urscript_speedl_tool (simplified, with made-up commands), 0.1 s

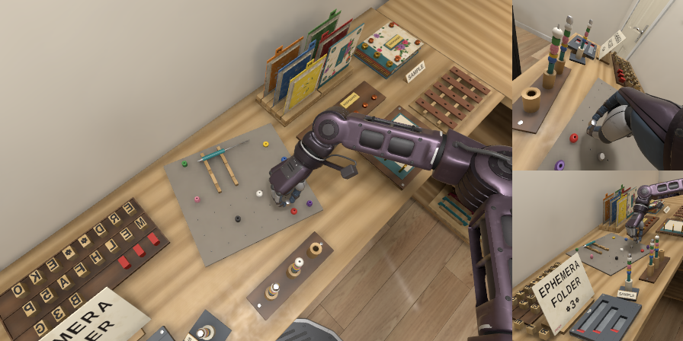R 87 670 249, 9 98 -18, -91 0 -42, 2, tips 13 29 104, 13 50 105, 6 37 58, -8 34 52, -18 33 47. Camera 737, 3 90 43, 100 -3 0

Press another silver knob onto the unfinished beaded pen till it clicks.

speedl(in_tool([0.169, 0.100, -0.135, 0.10, -0.02, -0.44]), a=5)
rq_move(255)
set_thumb([0.000, 0.000, 0.000])
set_index([0.000, 0.000, 0.000])
set_middle([0.000, 0.000, 0.000])
set_ring([0.000, 0.000, 0.000])
set_little([0.000, 0.000, 0.000])
